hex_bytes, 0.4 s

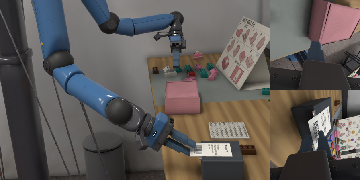R 121 527 1001, 86 50 -11, 50 -86 -7, 17. L 157 483 1719, -7 82 -57, -9 -57 -82, 0. Base. Camera 611, -2 33 94, 100 6 0

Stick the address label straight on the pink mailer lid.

8038837DC800800800FFF800800800800800800FFC800800800
